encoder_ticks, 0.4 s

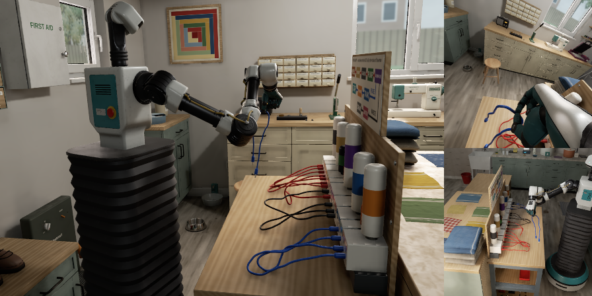R joints 33 50 110 62 -95 25, 501 -372 369, 0 26 -96, 100 1 0, 0, tips 17 37 107, 19 50 108, 7 45 63, -10 43 56, -22 42 51. Torso joints 425. Base. Camera -1031 -1096 593, 83 52 -22, 53 -85 -4
2424,2612,3301,2751,971,2338,0,17,37,107,19,50,108,7,45,63,-10,43,56,-22,42,51,425,0,0,2048

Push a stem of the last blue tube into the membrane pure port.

2544,2410,3205,2587,865,2229,0,22,64,86,26,25,84,7,44,63,-10,43,56,-21,42,51,425,-22,-9,2016
